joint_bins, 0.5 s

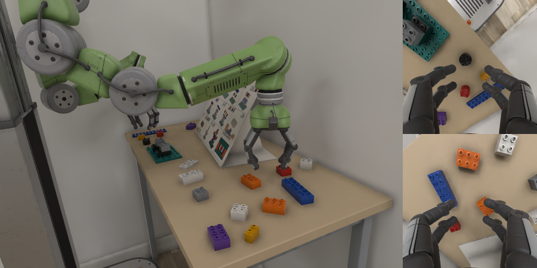R joints 14 -9 53 61 131 133 -33, 485 -297 78, -1 0 -100, -87 49 1, 50, tips 18 -33 147, 18 33 147, -18 33 147, -18 -33 147. L joints 21 -37 29 120 121 147 53, 277 274 76, 0 0 -100, -69 72 0, 50, tips 19 33 146, 18 -33 146, -18 -33 146, -18 33 146. Torso joints 725. Base. Camera 113 -812 363, 34 89 -31, 92 -38 -8

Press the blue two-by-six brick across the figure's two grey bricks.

144 170 115 71 156 82 80 102 128 128 128 128 128 128 128 128 128 128 128 128 128 131 123 132 124 133 124 102 128 128 128 128 128 128 128 128 128 128 128 128 127 128 128 128
